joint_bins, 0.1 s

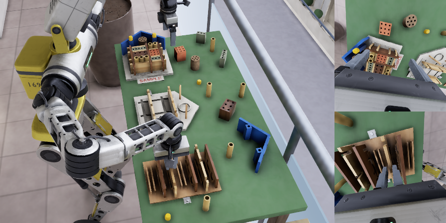R joints 116 55 -126 109 -80 72 121, 420 -267 84, 0 0 -100, -96 -28 0, 14. L joints -18 117 19 117 -67 77 -126, 360 343 172, 0 0 -100, 35 -94 1, 110. Torso joints 391. Base. Camera 487 -951 1112, -7 67 -74, 100 9 -2

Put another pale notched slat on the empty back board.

119 130 134 127 122 128 129 33 128 128 128 128 128 128 128 255 128 128 128 128
